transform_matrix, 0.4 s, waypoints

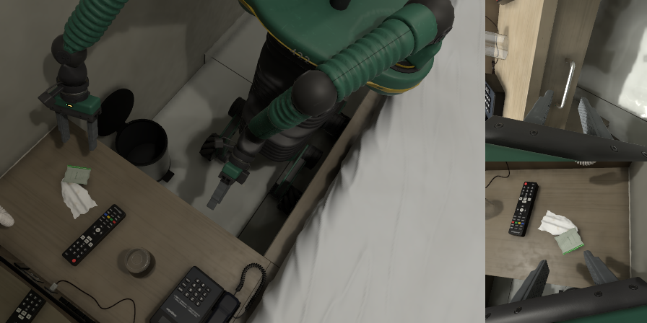R 658 -366 251, 40 16 -90, 32 -95 -3, 65. L 535 4 92, 75 2 -66, -66 -2 -75, 48. Base. Camera 832 142 1192, -38 -12 -92, -56 82 13
right matrix: 0.859 0.322 0.398 0.658 0.280 -0.946 0.161 -0.366 0.429 -0.027 -0.903 0.251; gripper: 0.065
left matrix: 0.031 -0.660 0.750 0.535 -1.000 -0.020 0.024 0.004 -0.001 -0.751 -0.661 0.092; gripper: 0.048
base: 0.000 0.000 0.000

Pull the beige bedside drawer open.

right matrix: 0.841 0.325 0.432 0.667 0.289 -0.946 0.147 -0.370 0.456 0.001 -0.890 0.242
left matrix: 0.022 -0.599 0.800 0.536 -1.000 -0.015 0.016 -0.002 0.002 -0.800 -0.600 0.079; gripper: 0.045
